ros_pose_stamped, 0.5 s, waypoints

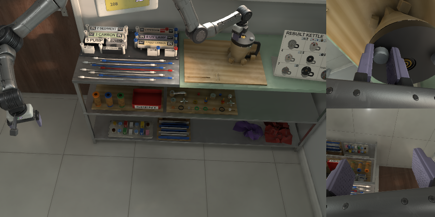R 491 -540 365, 0 0 -100, 0 -100 0, 94. L 11 692 217, 0 -1 -100, -59 81 -1, 24. Base. Camera 1325 -182 1456, -57 17 -80, 26 97 2
right_pose: {position: {x: 0.4906, y: -0.5395, z: 0.3648}, orientation: {x: 1.000, y: 0.000, z: 0.000, w: 0.000}}
right_gripper: {position: 0.0940}
left_pose: {position: {x: 0.0110, y: 0.6916, z: 0.2167}, orientation: {x: 0.309, y: -0.951, z: 0.005, w: 0.004}}
left_gripper: {position: 0.0241}
base: {forward: 0.0000, left: 0.0000, turn_left: 0.000}

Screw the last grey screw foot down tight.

right_pose: {position: {x: 0.4903, y: -0.5394, z: 0.3648}, orientation: {x: 1.000, y: 0.000, z: 0.000, w: 0.000}}
left_pose: {position: {x: 0.0107, y: 0.6916, z: 0.2166}, orientation: {x: 0.041, y: -0.999, z: 0.002, w: 0.001}}
left_gripper: {position: 0.0204}
base: {forward: 0.0000, left: -0.0001, turn_left: 0.000}
